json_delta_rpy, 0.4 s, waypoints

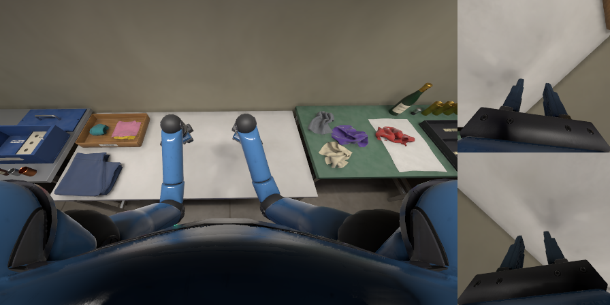R 557 -62 284, 42 0 -91, -79 49 -37, 41. L 556 206 280, 42 0 -91, 78 51 36, 41. Base. Head 0 60. Camera 96 -2 915, 50 0 -87, 0 -100 0

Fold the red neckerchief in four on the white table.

{"right": {"position": {"x": 0.5, "y": 1.0, "z": -0.2}, "rotation": {"roll": -0.1, "pitch": 0.0, "yaw": 0.0}}, "left": {"position": {"x": 0.5, "y": 1.0, "z": -0.4}, "rotation": {"roll": -0.1, "pitch": 0.0, "yaw": 0.0}}, "base": {"forward": -3.9, "left": -35.7, "turn_left": 0.1}, "head": {"pan": -0.1, "tilt": 0.0}}
